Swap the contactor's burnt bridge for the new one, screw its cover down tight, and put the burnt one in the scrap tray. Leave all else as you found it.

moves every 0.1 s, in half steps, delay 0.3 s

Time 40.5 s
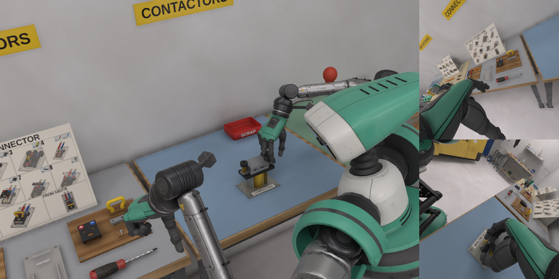C530 R537692544506600497427503432030t515524624i524570626m505569625r490540566l479539559e632648570 L456646409500600500581500442096t515512623i523394624m506394625r490460566l479461560e507662352

R491494508m497507502
R491482508
R486464514504494507500m498507502
R477450520506484511500m500503500
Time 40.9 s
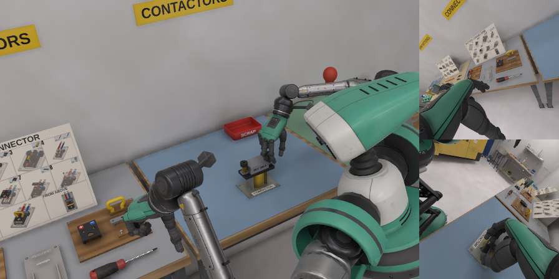C530 R537692544506600497427503432031t515524624i524570626m504569625r490540566l479539559e632649570 L456646409500600500581500442096t515512623i523394624m506394625r490460566l479461560e507662352

R473462521504480510500m503496499
R469480525504482507500m504495498
R474496519503488506500
hold
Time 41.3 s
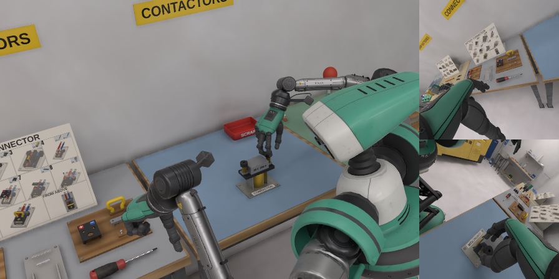C530 R534685547502600500431501427034t515524624i524571626m503575627r490540566l479539559e630647570 L456646410500600500581500442096t515512623i523394624m506394625r490460566l479461560e507662352

R497500503
hold
hold
R504518499500516500500
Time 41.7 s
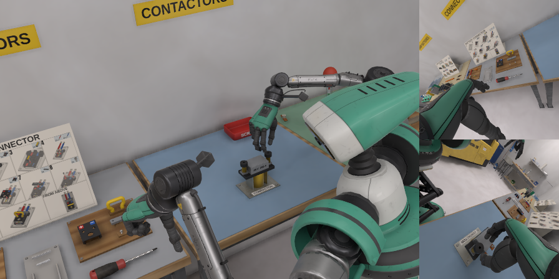C530 R529684550499600501436500423032t515524624i524571626m506571625r490540566l479539559e625645571 L456646410500600500581500442096t515512623i523394624m506394625r490460566l479461560e507662352

R506534497499532499500t500502500i500496500m500498500
R509536497499536499500t500507500i500494500m500492500
R506528497499528501500t500504500i500494499m500491500
R503516497500516500500t500504500i500494500m500495500e517502497
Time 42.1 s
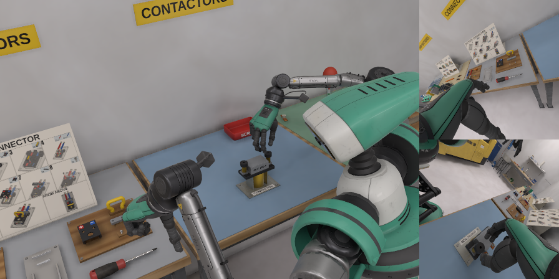C530 R530686550499600501431500427032t515524624i524570626m506571625r490540566l479539559e626645571 L456646410500600500581500442096t515512623i523394624m506394625r490460566l479461560e507662352

R501508499500506500500t500499500i500499500m500499500
Rt500504499i499498499m500498499r500500499
Rt501510497i499496498m500496498r500500497l500500498
Rt501509498
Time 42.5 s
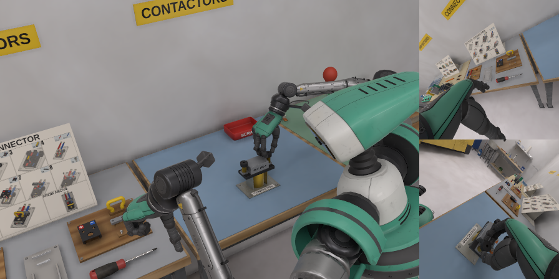C530 R531691550500600501420500440021t515528624i524564626m506564625r490540566l479539559e631648570 L456646410500600500581500442096t515512623i523394624m506394625r490460566l479461560e507662352

Ri499495499r500500497l501500497
R500498500500492500500r500500497
R500500500501454499500r500500497l501501498
R500500500501412499500r500500497l500500498
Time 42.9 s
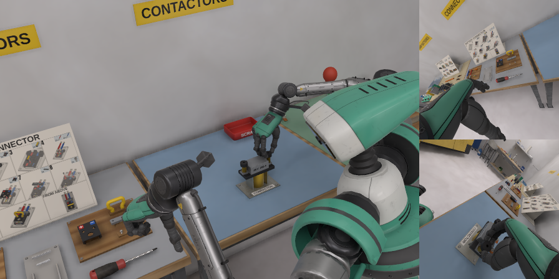C530 R531691550499600501420500440019t515530624i524564625m506563625r490540563l479539557e632648570 L456646410500600500581500442096t515512623i523394624m506394625r490460566l479461560e507661351

R500500500501386499500
R501500499500380497500t500509498i500494499m500495499r500501497l500500498e395480501
R501500499501378499500t500510497i499493498m500495498l500501498
R501500499501378499500t501512497m500494498l500501498
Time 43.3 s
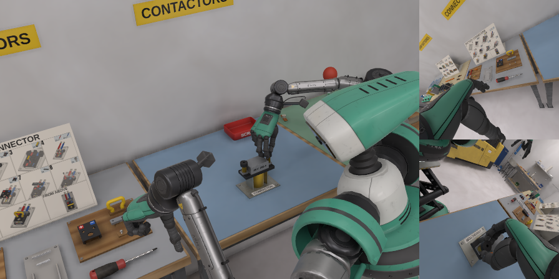C530 R531691550500600501449501414019t515530624i523564625m506563625r490540560l479539555e625647571 L456646410500600500581500442096t515512623i523394624m506394625r490460566l479461560e507661351

R501500499501378499500r499501498
R501500499501378499500l500501499e411490478
R500500500501380499500r499501499e424478471
R500500500503380497500e440454461
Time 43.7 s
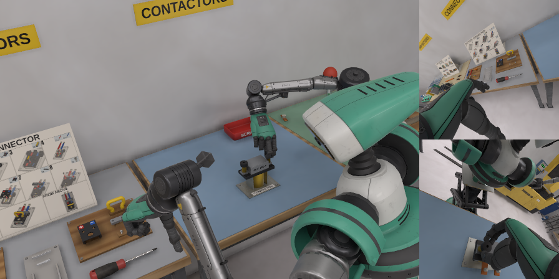C530 R531691550499600501530501405019t515529624i523563625m506563625r490541557l479540552e605644571 L456646410500600500581500442096t515512623i523394624m506394625r490460566l479461560e507662352

R500500500503380497500e457434453
R500500500503378497500e470430452
R500500500501380499500t500511497i500495499m500496499r500501499l500501499e488442462
R500500500501380499500t500510497m500497499e506450472
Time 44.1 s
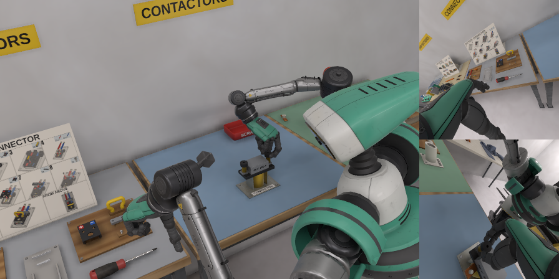C530 R531691550499600501591501458018t515529624i523563625m506562625r490542556l478541551e589640565 L456646410500600500581500442096t515512623i523394624m506394625r490460566l479461560e507662352

R501500501501380499500t500511497m500496499e526458483
R501500501501380499500t500512496i499494498m500495498
R500500500501380499500e554486512
R500500500501380499500
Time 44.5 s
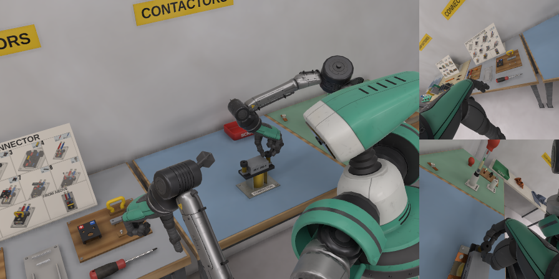C530 R531691550499600501592500539019t515530624i524563625m506563625r490543555l478542551e586627557 L456646409500600500581500442096t515512623i523394624m506394625r490460566l479461560e507661351

R501500501501380499500t501512497
R500500503501380499500
R499498501501380499500e604560549
R500500500500380500500e610588550
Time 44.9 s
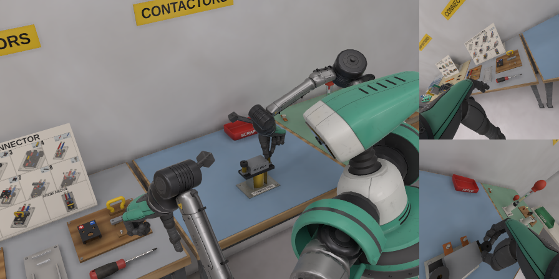C530 R531691550500600501533499594018t514530624i524563625m506563625r490543555l478542551e595624559 L456646410500600500581500442096t515512623i523394624m506394625r490460566l479461560e507661351

R500500503500380500500
R500498503501380499500
R501498501503382500500
R501500501503388500500t501510497i499496499m500496499
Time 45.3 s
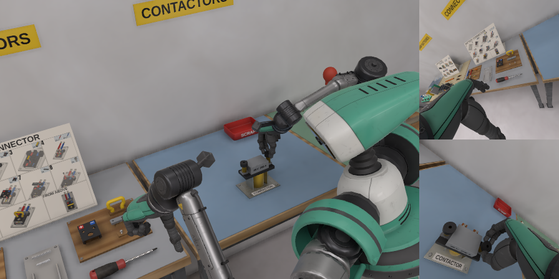C530 R531691549500600500453500588018t514530624i524563625m506563625r490543555l478542551e615634568 L456646410500600500581500442096t515512623i523394624m506394625r490460566l479461560e507662352

R500500503500412500500t500504499i500498499m500498499
R500498503500442500500t500499500i500500499m500500499
R499498501499472501500t499498500i500501500m500501500
Rt499498500i500501500m500502500
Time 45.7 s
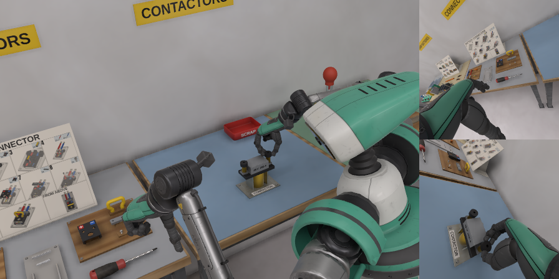C530 R531691549500600501404499529019t515530624i524563625m507563625r490543555l478542551e634650570 L456646410500600500581500442096t515512623i523394624m506394625r490460566l479461560e507662352

R500500500t499498500i500502500m500503500
R500500500499500499500t499496500i500504500m500505500r500500501l500500501
Rt500497500i500504500m500505500r500499504l501498503
Ri499503500r500497505l501497504
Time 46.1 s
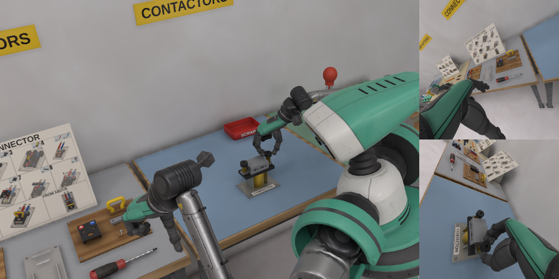C530 R531691550499600501401499510023t515526624i524565625m507565625r490543555l478542551e637653570 L456646410500600500581500442096t515512623i523394624m506394625r490460566l479461560e507662352

R501500499500520500500r500498506l500499503
R501500499500562500500r500499503l500500502
R501498499500596500500i500501500r500500502l500500502e455454502
R499496499499612501500r500500502
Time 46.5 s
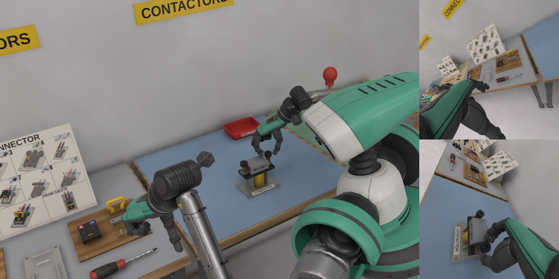C530 R531691550499600500401499511031t515524624i524569625m507570625r490540560l478540554e637653570 L456646410500600500581500442096t515512623i523394624m506394625r490460566l479461560e507662352

R499494499499616501500l501500502
R499498499500616500500r500500502e391428489
R499500499500616500500r500500502l500500502
R499500499500616500500r500500502l500500502
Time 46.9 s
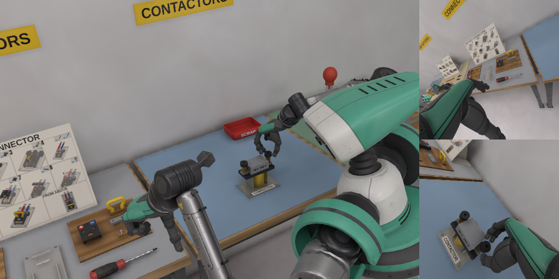C530 R531691550500600500420500561032t515523624i524570625m507570625r490540563l478540556e629646570 L456646410500600500581500442096t515512623i523394624m506394625r490460566l479461560e507662352

R500500497500616500500e393456467
R500500497500614500500e407450456
R501498499499614499500l501499501e421446448
R500498500499614499500e433466457
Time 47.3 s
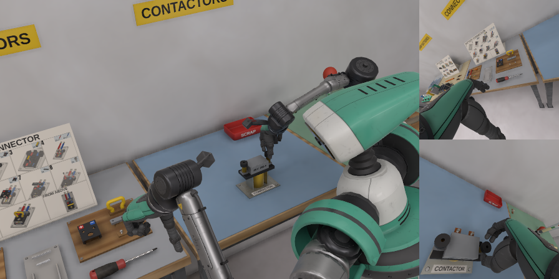C530 R531691550499600500498500600032t515523624i524570625m507570625r490540566l478540559e608634567 L456646410500600500581500442096t515512623i523394624m506394625r490460566l479461560e507662352

R500498500500616500500
R500502500499614501500e456508487
R501500501499614501500
R501498501499614501500
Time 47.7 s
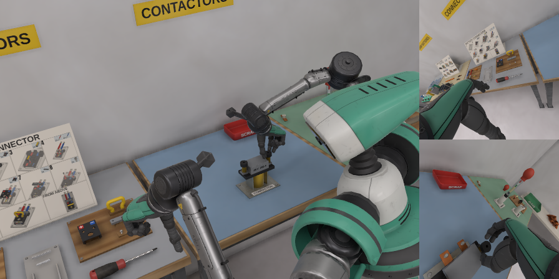C530 R531690550500600501569500572032t515523624i524570625m507570625r490540566l479539560e592625558 L456646409500600500581500442096t515512623i523394624m506394625r490460566l479461560e507661351

R501500501499614501500e493514507
R501500501499614501500
R501500501499614501500
R501498501499614501500
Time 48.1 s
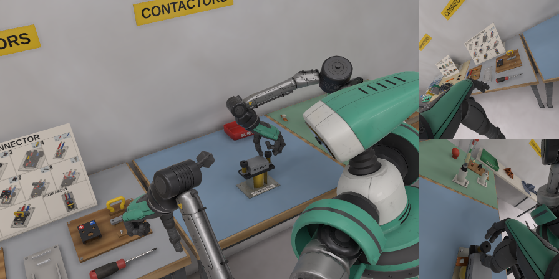C530 R531690550499600501600501501032t515523624i524570625m507570625r490540566l479539560e585628557 L456646410500600500581500442096t515512623i523394624m506394625r490460566l479461560e507662351

R501500501499614501500e560524536
R501498499497614503500e576530541
R503500500497614503500e591540542
R503498500500614503500e603544537
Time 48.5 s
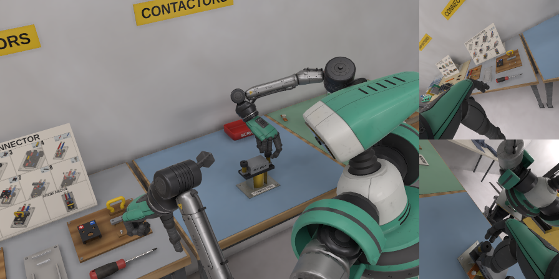C530 R531691550500600501577501437032t515523624i524570625m507570625r490540566l479539560e590630561 L456646410500600500581500442096t515512623i523394624m506394625r490460566l479461560e507662352

R503500500500614503500
R501500501500614503500e607546518
R501500501500614503500t500504500i500497500m500496500e606552511
R503502500499614504500i500491500m500491500
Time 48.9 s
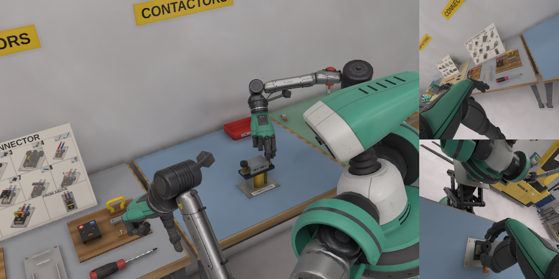C530 R531691550500600501500501400032t515523624i524570625m507570625r490540566l479539560e606637568 L456646410500600500581500442096t515512623i523394624m506394625r490460566l479461560e507662351

R501500499499594504500t500504500m500496500e575538497
R500500497499552504500t500503500i500499500m500501500
R500500500501518501500t500503500i500503500
R499500501t500503500
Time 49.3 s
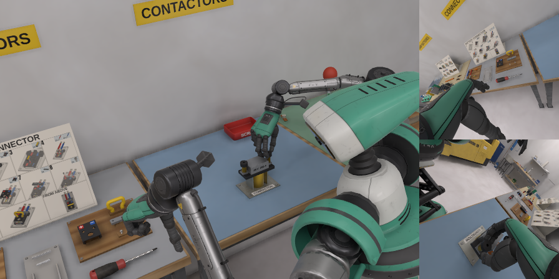C530 R531691550500600500429500429024t515527624i524566625m507565625r490540566l479539560e626645571 L456646410500600500581500442096t515512623i523394624m506394625r490460566l479461560e507662352

Rt500502500i500498500m500499500
Rt501507498i499494499m500496499r500501498l500500498
Rt501512496i499492498m499493498r500500497
R501500499500494500500t501512496i499493498r500500497l501500497
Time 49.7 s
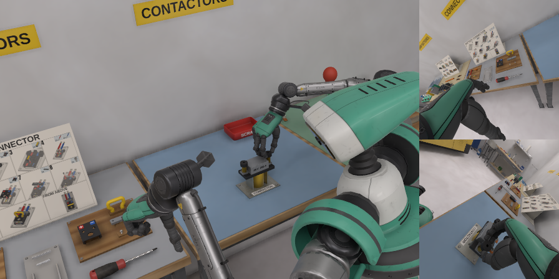C530 R531691550499600501420500440023t515529624i524567625m507567625r490540566l479539560e632648570 L456646410500600500581500442096t515512623i523394624m506394625r490460566l479461560e507662352

R501500499501458499500t501512496i499492498r500500497
R500500500501414499500r500500497l501501497
R499500499500386497500t501509498i499493499r500500497
R499500499500380497500t501510497i499493498r500500497l500500498
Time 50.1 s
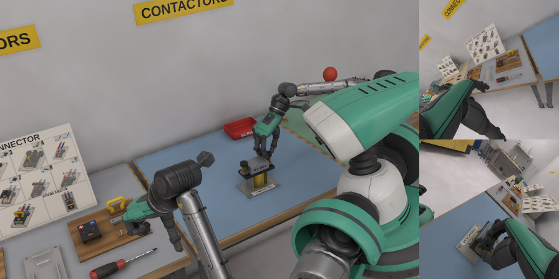C530 R531691550499600501422500438019t515531623i524565625m506564624r490540563l479539557e631648570 L456646410500600500581500442096t515512623i523394624m506394625r490460566l479461560e507662352

R500500497501378499500t501511497r500501497l500500498
R501500499500378500500t501512497l500500498e394486489
R501500499501378499500r500501498l500501498
R501500499501380499500
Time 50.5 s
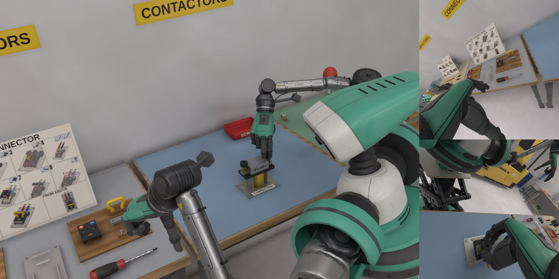C530 R531691550500600501486501401018t515530624i524564625m505563624r490540560l479540554e615646572 L456646410500600500581500442096t515512623i523394624m506394625r490460566l479461560e507662352

R501500499503380497500e420476469
R501500499503380497500t500513496r499501499l500501499e435450460
R501500499504378499500e455428451
R501500499503378500500e472426452
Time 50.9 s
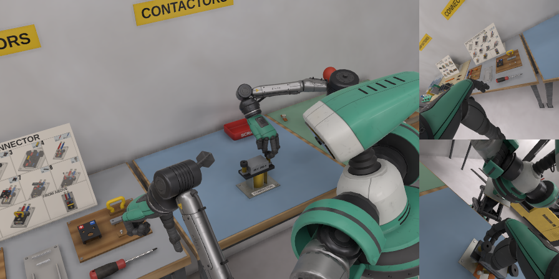C530 R531691550499600500556501417018t515530624i524563625m505563624r490541557l479540552e596644569 L456646410500600500581500442096t515512623i523394624m506394625r490460566l479461560e507662352

R503500500503378500500m501497499r500501499e489438460
R501500501504380499500e503448469
R501500501504380499500
R501500501503378500500e538478502
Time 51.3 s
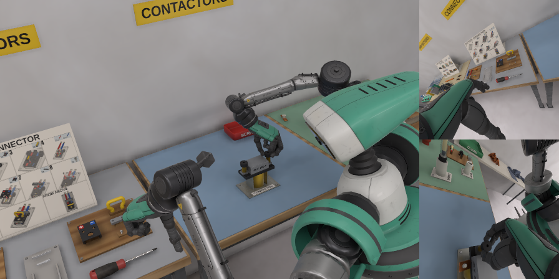C530 R531691550499600500600501496018t516530624i524564625m506563624r490542556l478541551e586633560 L456646410500600500581500442096t515512623i523394624m506394625r490460566l479461560e507662351

R501500501501378501500
R501500501503380500500
R500500503501380499500
R500500503501380499500
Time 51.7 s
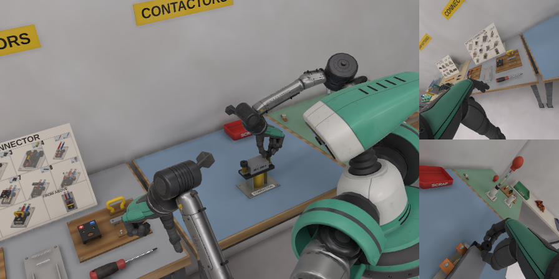C530 R531691549500600500570500571018t515531624i524564625m506564624r490543556l478541551e589626557 L456646409500600500581500442096t515512623i523394624m506394625r490460566l479461560e507662351

R500498503501380499500
R500498503503380500500e610570541
R500498503501380499500
R501500504500380500500
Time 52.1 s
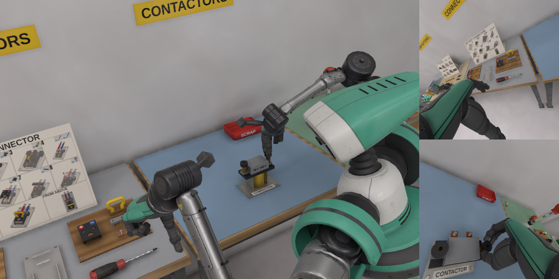C530 R531691549500600500494500600018t514530624i524564625m506564624r490543556l478541551e604628563 L456646409500600500581500442096t515512623i523394624m506394625r490460566l479461560e507662351

R500498503500382500500
R500498503500386500500t501510498i499495499
R499498504501410501500t500504499i499498499m500498499
R499498504500440503500t500499500i500500499m500501500
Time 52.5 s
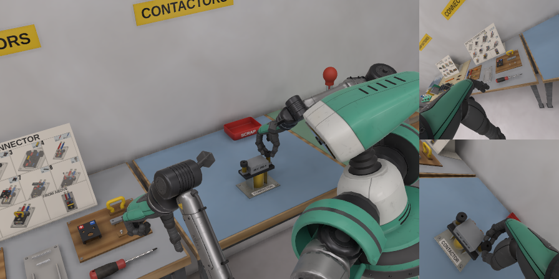C530 R531691549501600501429500571018t515530624i524563625m506564624r490543556l478541551e625642570 L456646410500600500581500442096t515512623i523394624m506394625r490460566l479461560e507662351

R499500501499470501500i500501500e513502496
Rt499499499i500502500m500503500
Rt499499499i500502500m500503500
Rt499497500i500503500m500504500
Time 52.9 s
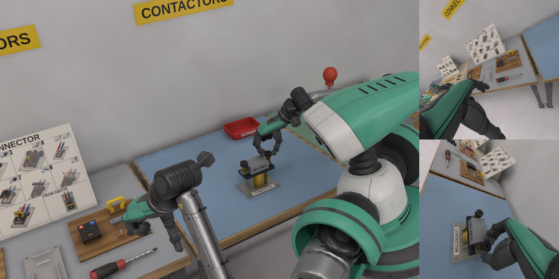C530 R531691550499600502401499515020t516529624i524564625m506564624r490543556l478541551e636652570 L456646410500600500581500442096t515512623i523394624m506394625r490460566l479461560e507662351

Ri500503500
R500498500499516499500r500500501
R501498499499554499500t500499500i500502500r500497503l501498503
R501496499500590500500t500499501m500501501r500498506l501498505
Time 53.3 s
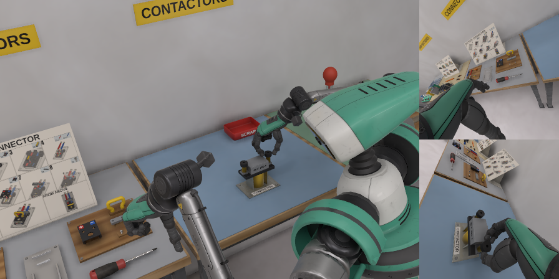C530 R531691550499600501401499511027t515526624i524568625m507568624r490543556l478541551e637651569 L456646410500600500581500442096t515512623i523394624m506394625r490460566l479461560e507662352

R500496497500608503500r500499504
R499496499500614503500t500499500r500500503
R499498499499616501500m500501500r500500502l500500502e396424487
R499500499500616500500r500500502
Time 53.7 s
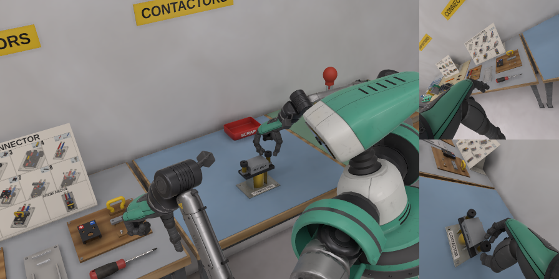C530 R531691550500600500413500550031t515524624i524570625m507570625r490540561l479539555e633648570 L456646410500600500581500442096t515512623i523394624m506394625r490460566l479461560e507662352

R499500499500616500500r500500502l500500502
R499500499500616500500r500500502e392456469
R499500499499614499500r500500502l500500502e404460462
R501500499499614499500r500500502e417462458
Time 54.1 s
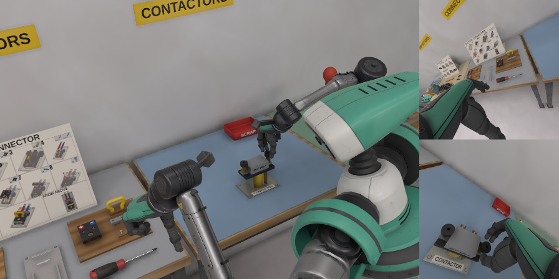C530 R531690550499600500474499597032t515524624i524570625m507571625r490540563l478539557e615635568 L456646410500600500581500442096t515512623i523394624m506394625r490460566l479461560e507662352

R501500499499614499500
R500498500500614500500e441480465
R500502500499614501500l501500500e454486470
R500498500499614501500
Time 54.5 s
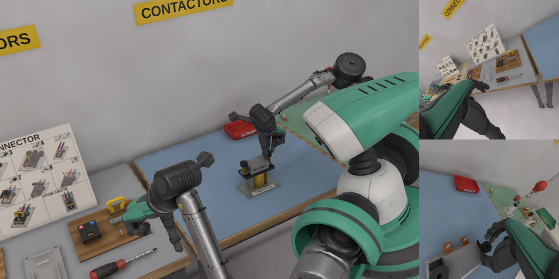C530 R531690550499600500551500586032t515524624i524570625m507571625r490540566l478539559e596627561 L456646410500600500581500442096t515512623i523394624m506394625r490460566l479461560e507662352

R500500500499614501500
R501500501499614501500
R501500501499614501500
R503500500499614501500
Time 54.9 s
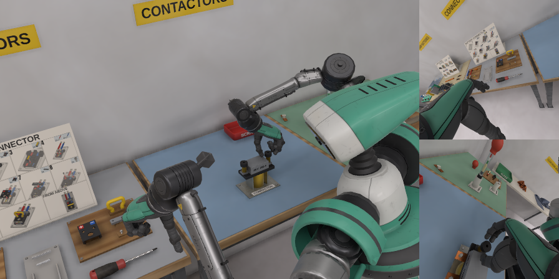C530 R531690549499600501597500525032t515524624i524570625m507571625r490540566l479539560e586625556 L456646409500600500581500442096t515512623i523394624m506394625r490460566l479461560e507662351

R501500501499614501500
R501500501499614501500e558520533
R501498501497614503500e576534543
R503498500497614503500e591548548
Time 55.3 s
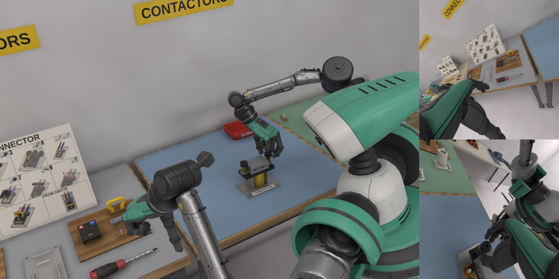C530 R531691550500600501586501448032t515524624i524570625m507571625r490540566l479539560e587629559 L456646410500600500581500442096t515512623i523394624m506394625r490460566l479461560e507662351

R503498500499614501500e601542538
R503500500499614501500e604544530
R501498501500614503500e609544520
R503500500500614503500t500503500i500498500m500496500e609546511
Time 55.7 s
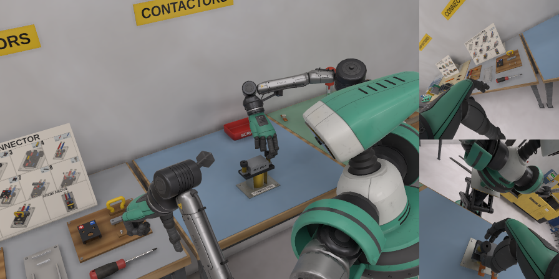C530 R531690550500600501524501403032t515524624i524570625m507571625r490540566l479539560e600634566 L456646410500600500581500442096t515512623i523394624m506394625r490460566l479461560e507662352

R503502500500614503500t500504500i500492500m500495500e600546503
R500500500499602504500i500491500m500495500
R500500497499562504500t500503500i500496500m500495500
R499500499500524503500t500503500i499502500m500495500
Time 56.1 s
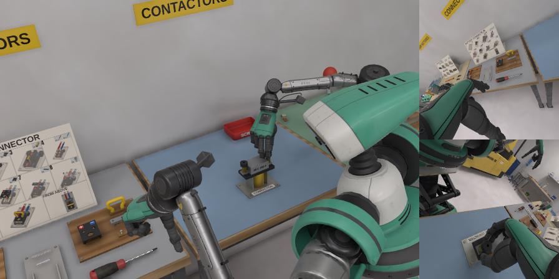C530 R531691550501600501448501415029t515525624i524569625m507569625r490540566l479539560e621643571 L456646410500600500581500442096t515512623i523394624m506394625r490460566l479461560e507662352

Rt500503500m499500500
Ri499497500m500498499
Rt501507498i499493499m500496498r500500497l500500498
Rt501505498i500495499
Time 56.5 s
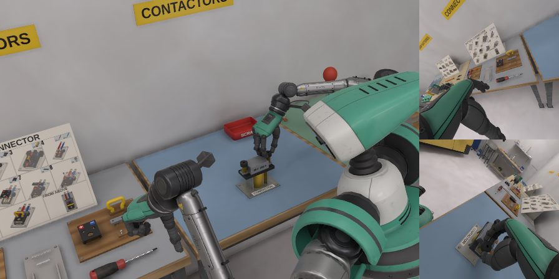C530 R531691550499600500420499440022t515528624i524565625m507564626r490540566l479539560e632647570 L456646409500600500581500442096t515512623i523394624m506394625r490460566l479461560e507661351

Rt501505499r500500497l501500497
R504500499t501507499i500495499r500500497
R504498499t501508498i499495499r500500497l501501498
Rt501509498r500500497l500500498
Rt501509497i499493498m500495498r500500497l500500498
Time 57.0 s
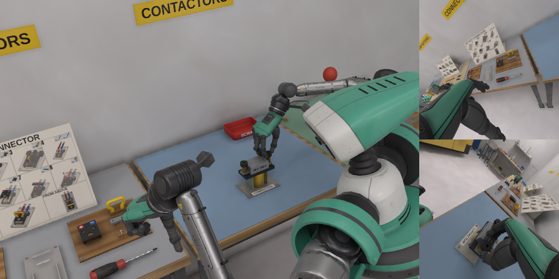C530 R531691550499600500420499440020t515529624i524564625m506563625r490540563l479539557e632648570 L456646410500600500581500442096t515512623i523394624m506394625r490460566l479461560e507661351

Rt502511497m499494498l500500498
R501500499501498499500i499492498r500501497l500501498
R501500499501466499500t502511497l500501498
R501500499501422499500
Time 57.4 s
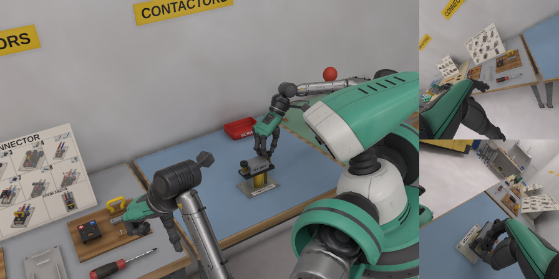C530 R531691550499600500420499440019t515530624i524564626m506564625r490540559l479540554e632648570 L456646410500600500581500442096t515512623i523394624m506394625r490460566l479461560e507661351

R501498499501390499500r499501499l500501499
R501500499501380499500
R501500499500378497500
R501500499500378497500r500502499e390486490
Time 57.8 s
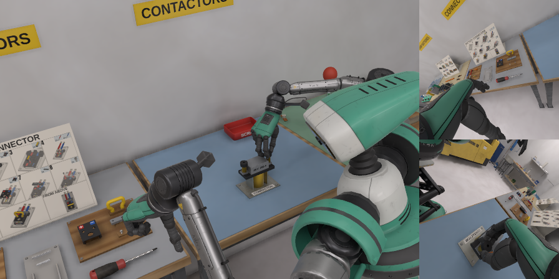C530 R531691550499600501444501417018t515530624i524564626m505563625r490541557l479541552e627647571 L456646410500600500581500442096t515512623i523394624m506394625r490460566l479461560e507661351

R501500499501378499500
R501500499501380499500
R501500499501380499500e421484474
R501500499503380497500e437460464
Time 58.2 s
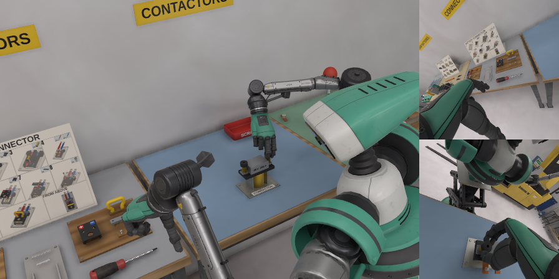C530 R531691550499600500524501403018t516530624i524563625m505562625r490543556l478541551e606644571 L456646410500600500581500442096t515512623i523394624m506394625r490460566l479461560e507662351

R503500500504378499500t499512497m501497499e450436454
R503500500504378499500e468430453
R503500500503380500500e485436459
R501500501503380500500e500448469
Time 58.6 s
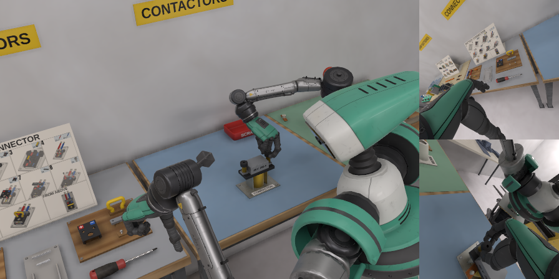C530 R531691550499600500588501452018t516529624i524563625m505562625r490543556l478541551e590640566 L456646410500600500581500442096t515512623i523394624m506394625r490460566l479461560e507661351

R501500501503380500500e519452476
R501500501503378500500
R500498500501378499500e549478505
R501500501501380499500
